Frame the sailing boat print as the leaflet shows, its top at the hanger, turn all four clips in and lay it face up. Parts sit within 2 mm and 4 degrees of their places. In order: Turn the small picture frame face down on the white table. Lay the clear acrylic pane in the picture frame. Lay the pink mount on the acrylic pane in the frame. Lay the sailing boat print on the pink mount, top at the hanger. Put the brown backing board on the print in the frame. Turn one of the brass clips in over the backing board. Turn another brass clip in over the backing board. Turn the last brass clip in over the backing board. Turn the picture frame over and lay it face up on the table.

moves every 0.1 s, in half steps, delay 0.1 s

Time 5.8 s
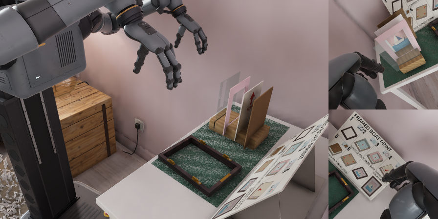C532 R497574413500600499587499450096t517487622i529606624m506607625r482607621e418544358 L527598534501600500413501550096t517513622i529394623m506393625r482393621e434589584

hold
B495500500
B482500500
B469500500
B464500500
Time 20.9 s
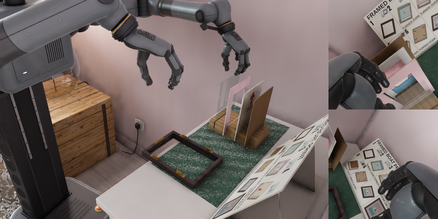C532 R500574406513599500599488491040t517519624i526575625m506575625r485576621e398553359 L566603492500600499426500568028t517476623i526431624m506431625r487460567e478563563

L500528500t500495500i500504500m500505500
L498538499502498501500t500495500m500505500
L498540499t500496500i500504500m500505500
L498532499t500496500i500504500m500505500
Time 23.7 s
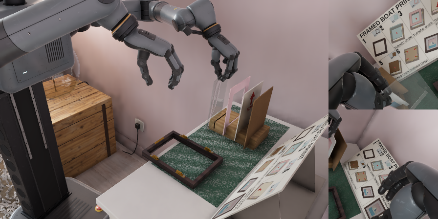C532 R500574406513599500599488491040t517519624i526575625m506575625r485576621e398553359 L550597462504600498418504557000t516460623i524446624m506448625r487458557e483566556

L457506412497490496500e526520444
L458508414497490496500
L458512414497490496500
L460514415498490495500
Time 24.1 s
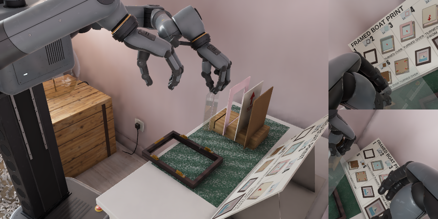C532 R500574406512599500599488491040t517519624i526575625m506575625r485576621e398554359 L541599442506600496414507551000t516460623i524447624m506448625r486457557e488571544

L462522420498492495500
L467528429499492497500
L478528452499494497500
L489522473
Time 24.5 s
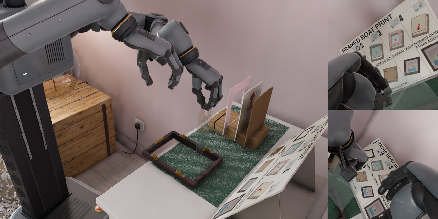C532 R500574406513599500599488491040t517519624i526575625m506575625r485576621e398554359 L534604426509600496411510545000t516460623i524447624m506448625r486457557e492576529

L495512491
hold
hold
hold
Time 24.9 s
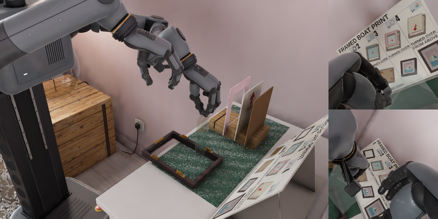C532 R500574406513599500599487491040t517519624i526575625m506575625r485576621e398554359 L533607424510599496411511545000t516460623i524447624m506448625r486457557e492578526

L498510499499508497500
L496520500497514496500
L492530503495510496500
L491532505498504495500
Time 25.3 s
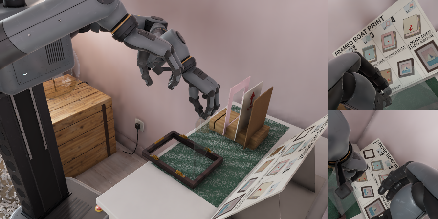C532 R500574406513599500599488491040t517519624i526575625m506575625r485576621e398554359 L532611424512599493414514550000t516460623i524447624m506448625r486457557e491580529

L492524503498504495500
L495512502497508496500
L503504499497516496500
L511500496497526496500
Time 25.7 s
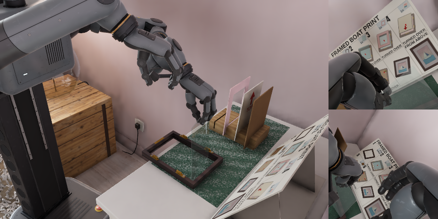C532 R500574406513599500599487491040t517519624i526575625m506575625r485576621e398554359 L532614424515599491419517556000t516460623i524447624m506448625r486457557e490582532

L513498495495530496500
L512500497495528496500
L504500500495518496500
L499500502495506496500
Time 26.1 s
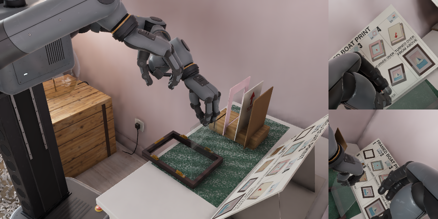C532 R500574406513599500599488491040t517519624i526575625m506575625r485576621e398554359 L534615423516598486431521570000t516460623i524447624m506448625r486457557e489581536

L496500503497502496500
L497500501
hold
Lt507466482
L500500500t505474488i499514494m500515492
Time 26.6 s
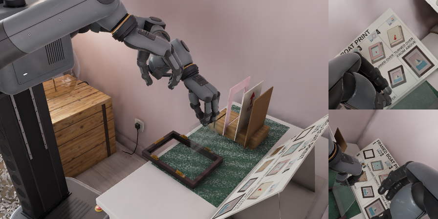C532 R500574406513599500599488491040t517519624i526575625m506575625r485576621e398554359 L534615423517597484432523570000t516460623i524447624m506448625r486457557e489582537

L496502505497498496500t501491497i500505498m500505498
L489504510494498493500t499500500i500499500m500499500
L483508517491500491500t500501500i500499500m500499500
L480510519489500490500t500501500i500498500m500498500e486512535
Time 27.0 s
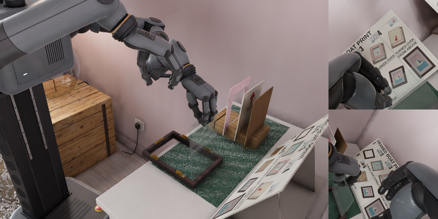C532 R499574406513599500599487491040t517519624i526575625m506575625r485576621e398554359 L532615424521596482433528569000t517462623i524445625m506447625r486457557e488583538

L475510519492500489500t500502500i500498500m500498500
L473510520493500492500t500505499i501494499m500493499r500501502
L471512524495500496500t500512500i501489500m500487499r500501505
L468516527t500515500i501485500m500484500r500501505
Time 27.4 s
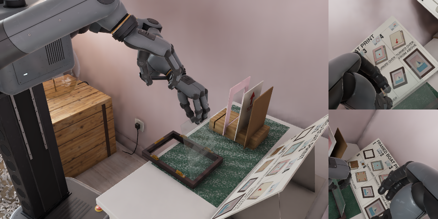C532 R500574406513599500599488491040t517519624i526575625m506575625r485576621e398554359 L527617429527593475435536567008t517466623i525441624m506442624r487458558e485586546

L464522530t500515501i501486501m500486501r500501506
L462528533t500509500m500491500r500501505
L462536533499498502500r500501504
L462542533499496502500
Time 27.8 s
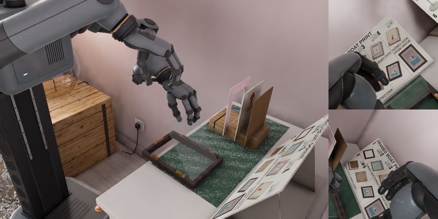C532 R500574406513599500599488491040t517519624i526575625m506575625r485576621e398554359 L519622435527593475435537566039t517482624i526426625m506426625r487459565e481588553

L466544530501496503500r500500501e479512526
L470546526501496503500r500500501e482510520
L474548523500494504500
L477550520
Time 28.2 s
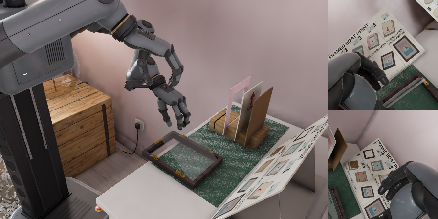C532 R500574406513599500599487491040t517519624i526575625m506575625r485576621e398554359 L512632442527593476432536564041t516483623i526425625m506425624r487460566e476591559

L482552516501496503500t501500500
L488550512501496503500
L489544508
L490536507500498500500
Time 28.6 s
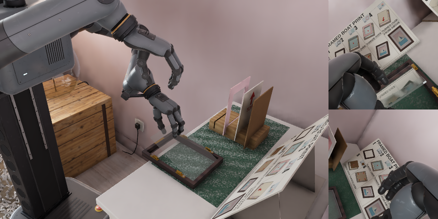C532 R500574406513599500599487491040t517519624i526575625m506575625r485576621e398554359 L509643445526594477430534562042t517483623i526425625m506425624r487460567e471597561

L490534507
L490530507t500499501
L492526507
L492518507
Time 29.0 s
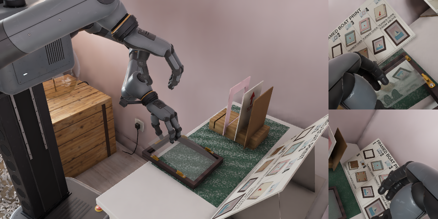C532 R500574406513599500599487491040t517519624i526575625m506575625r485576621e398554359 L507651447526594477429534562041t517483624i526425625m506425624r487460567e468601562

L489510510t500498500e496496509
L485502513
L482498514
L484494515t500499499
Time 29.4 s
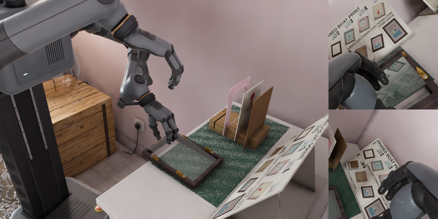C532 R500574406513599500599488491040t517519624i526575625m506575625r485576621e398554359 L504652449526594477429534562040t517482624i526425625m506425624r487460567e467601564

L489496510
hold
hold
hold
L500480500t500496500i499506500m500505500
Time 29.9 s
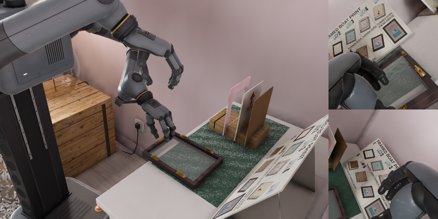C532 R500574406513599500599487491040t517519624i526575625m506575625r485576621e398554359 L502652451526594477429534562040t517481623i526425625m506425624r487460567e465600566

L504456502
L522436504502500501500t500496500m500505500
L545426508503502504500t500501500m500500501e529434505
L563426516506502505500t500494499i500504499m500502499r500500499e530418507
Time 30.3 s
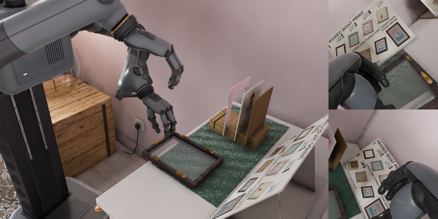C532 R499574406513599500599487491040t517519624i526575625m506575625r485576621e398554359 L505641451525594478429533562031t517478623i526431625m506430624r487460567e469591567

L575430524508502506500t500499500i500500499m500501500r500499500e524410511
L576432531510504507500t500498500i500501500m500502500r500500499e516410508
L576434536511504510500t500493499i500503500m500505499r500500498
L577438538513502510500t500499500i500499500m500501500r500501500
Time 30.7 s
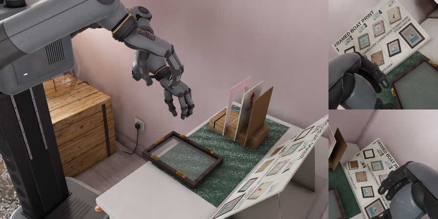C532 R500574406513599500599488491040t517519624i526575625m506575625r485576621e398554359 L519628456521596483429527565028t517476623i525432624m506431624r487459566e473576569

L581438540511502510500t500501500i500498500m500499500r500500501
L582440541511500510500
L582442543511500510500
L580446542508500511500
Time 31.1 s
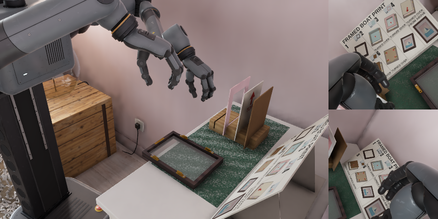C532 R500574406513599500599487491040t517519624i526575625m506575625r485576621e398554359 L536614465514599491428516568026t517474623i525431624m506432624r487460566e474563568

L582450543507498510500
L584456542507496510500
L587462541507496510500
L588476534507496508500
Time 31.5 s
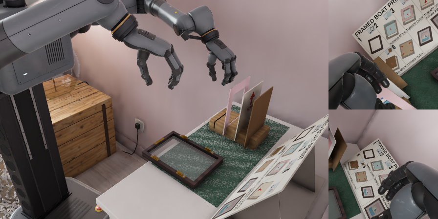C532 R499574406513599500599487491040t517519624i526575625m506575625r485576621e398554359 L554603475506600496427507568027t517475623i526431624m506431624r487460567e477560564

L584492528506496507500
L562506518
L537514506502498501500
L516510503
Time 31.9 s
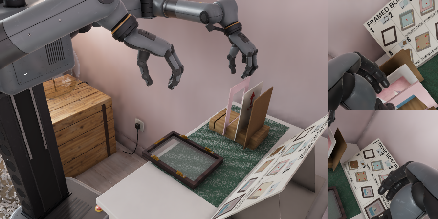C532 R500574406513599500599487491040t517519624i526575625m506575625r485576621e398554359 L571601481500600499425500566027t517475623i526431624m506431624r487460567e484563554

hold
hold
hold
L501518498500502500500t500499500i500502500m500502500
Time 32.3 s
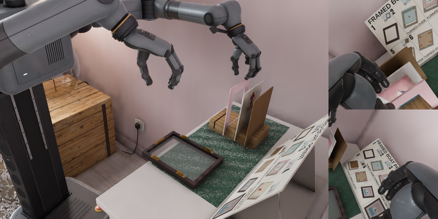C532 R499574406513599500599487491040t517519624i526575625m506575625r485576621e398554359 L573602481500600500425500566027t517475623i526431624m506431624r487460567e485563553

L501536498t500497500i500504500m500505500
L501546498
L498542499t500497500i500504500m500505500
L497532501t500497500i500504500m500505500
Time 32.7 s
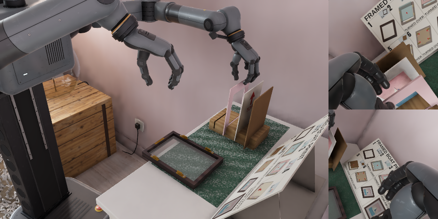C532 R500574406513599500599488491040t517519624i526575625m506575625r485576621e398554359 L573609481500600500425500567021t517473623i525435624m506436624r487460567e485567553

L499520502i500504500m500505500
L500508500t499497500i500504500m500505500
Li500504500m500505500
L500500500t500497500i500505500m500505500
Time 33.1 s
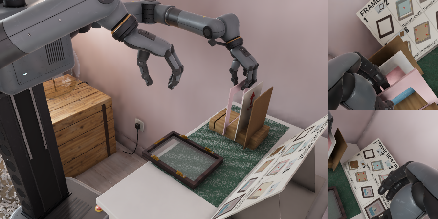C532 R500574406513599500599487491040t517519624i526575625m506575625r485576621e398554359 L573613481500600500425500567014t517470623i525439625m506441624r487460567e485568553

Lt500497501i500505500m500505500
Lt500497501i500505500m500505500
Lt500496500i500505500
Lt500494500i500504500
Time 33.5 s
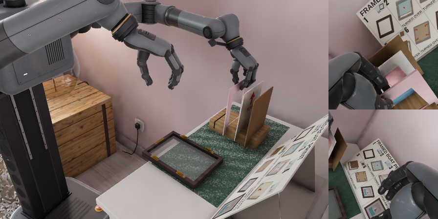C532 R500574406513599500599487491040t517519624i526575625m506575625r485576621e398554359 L573613481500600500425500566004t517467624i524445625m506447625r487460567e485568553

Lt501492498i500503499m500503498
Lt503479492i499509496m500510494r500500498
L500496500t505467484i499516492m500517490r500500497
L500488500t505465481i499518490m500518488e499486502
